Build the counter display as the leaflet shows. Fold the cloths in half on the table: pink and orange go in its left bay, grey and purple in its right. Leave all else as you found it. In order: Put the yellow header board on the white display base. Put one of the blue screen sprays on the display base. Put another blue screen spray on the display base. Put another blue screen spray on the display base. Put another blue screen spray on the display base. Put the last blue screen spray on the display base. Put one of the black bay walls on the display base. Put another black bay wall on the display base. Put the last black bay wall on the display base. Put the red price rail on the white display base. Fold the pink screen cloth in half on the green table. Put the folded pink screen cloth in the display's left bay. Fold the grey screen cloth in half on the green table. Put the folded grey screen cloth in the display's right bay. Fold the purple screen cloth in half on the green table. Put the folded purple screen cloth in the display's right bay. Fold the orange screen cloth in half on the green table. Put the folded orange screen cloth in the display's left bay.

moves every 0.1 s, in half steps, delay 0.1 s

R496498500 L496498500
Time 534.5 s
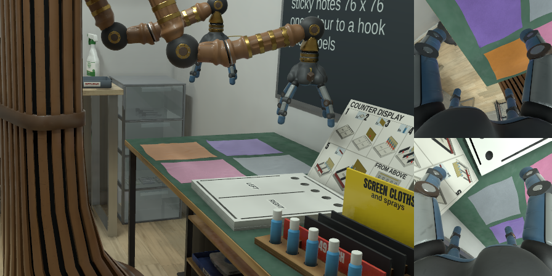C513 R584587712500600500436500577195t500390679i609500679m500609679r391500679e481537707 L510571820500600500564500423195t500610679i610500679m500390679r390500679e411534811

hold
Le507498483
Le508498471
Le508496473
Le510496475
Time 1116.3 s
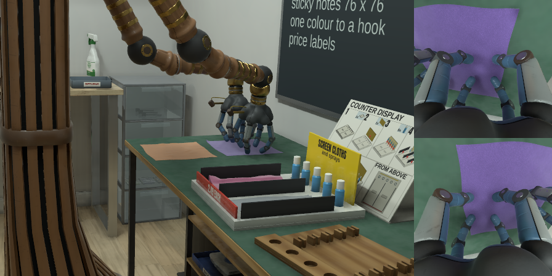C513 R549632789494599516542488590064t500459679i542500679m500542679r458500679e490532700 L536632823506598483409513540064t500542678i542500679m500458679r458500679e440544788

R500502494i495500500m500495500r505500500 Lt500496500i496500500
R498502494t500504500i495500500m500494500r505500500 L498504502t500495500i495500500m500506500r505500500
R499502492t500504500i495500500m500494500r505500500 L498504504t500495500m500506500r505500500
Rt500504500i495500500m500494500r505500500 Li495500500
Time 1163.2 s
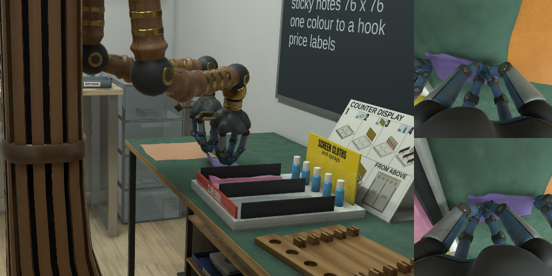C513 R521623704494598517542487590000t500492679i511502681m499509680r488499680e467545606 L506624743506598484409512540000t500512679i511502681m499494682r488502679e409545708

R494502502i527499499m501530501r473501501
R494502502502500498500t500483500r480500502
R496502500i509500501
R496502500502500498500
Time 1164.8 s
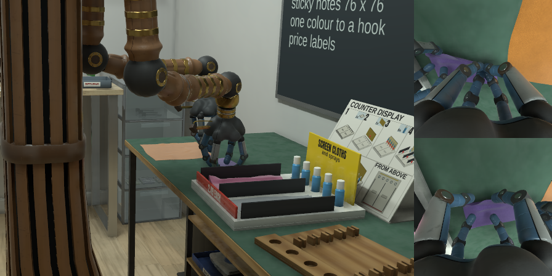C513 R518630707498598522541481589059t500461679i539500679m500540679r460500679e464545604 L506624743506598484409512540000t500512679i511502681m499494682r488502679e409545708

R498508498
R498506498
R498506498
R500504498
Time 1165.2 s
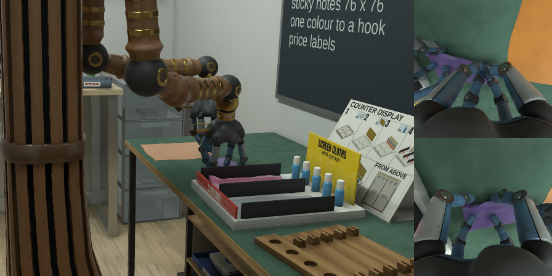C513 R518632707498598522541481589059t500461679i539500679m500540679r460500679e464545604 L506624743506598484409512540000t500512679i511502681m499494682r488502679e409545708

Rt500499500
hold
hold
R502502498t500504501i495500500m500496500r506500500
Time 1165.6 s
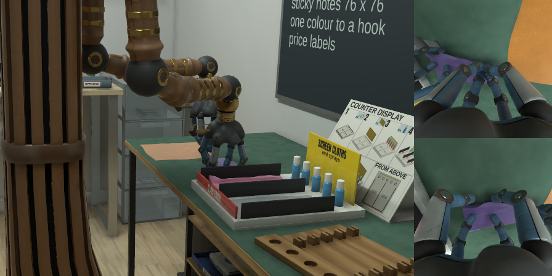C513 R518632707498598521541481589058t500461678i539500679m500540679r460500679e464545605 L506624743506598484409512540000t500512679i511502681m499494682r488502679e409545708

R504502496
R506502494t500504501i495500500m500496501r506500500
R506502496t500505500i495500500m500495500r506500500
R504502496t500505500i495500500m500495500r506500500
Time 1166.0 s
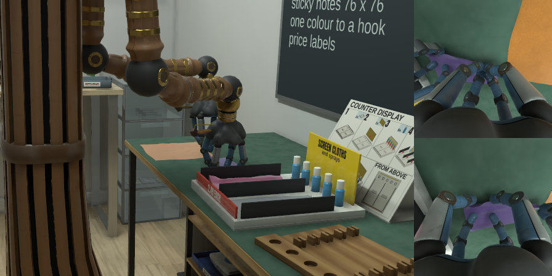C513 R519632706498598521541481589049t500467679i534500679m500536679r466500679e465545605 L506624743506598484409512540000t500512679i511502681m499494682r488502679e409545708

R504502496t500504501i494500500m500494500r506500500
R504502496t500504501i494500500m500495500r506500500
R506502494t500504501i494500500m500494500r506500500
R506502494t500505500i494500499m500494499r506500499
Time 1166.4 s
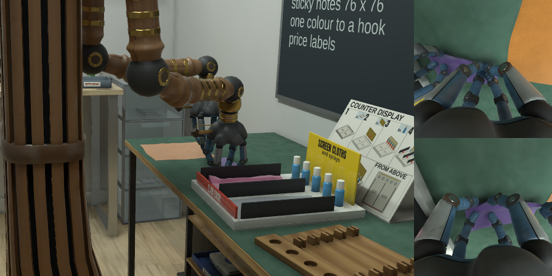C513 R520632706498598522541481589035t500474679i528500679m500529679r473500680e465545605 L506624743506598484409512540000t500512679i511502681m499494682r488502679e409545708

R506502496t500505500i494500500m500494500r507500499
R504502496t500505500i495500500m500495500r506500500
R504502494t500504500i495500500m500495500r505500500
R504500494t500504501i494500500m500494500r505500500
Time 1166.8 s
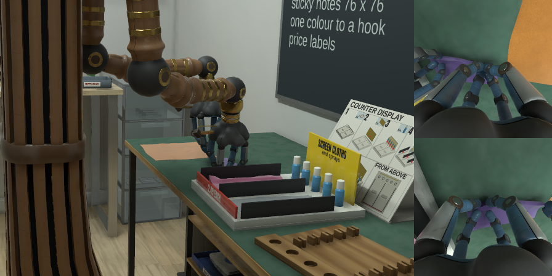C513 R521633705498598522541481589022t500481678i521500679m500523679r480500679e465545605 L506624743506598484409512540000t500512679i511502681m499494682r488502679e409545708

R504500496t500504501i494500500m500494500r506500500
R504500496t500504501i494500500m500494500r506500500
R504502496t500505500i494500500m500494500r506500500
R504502496t500506499i494500499m500494499r507500499
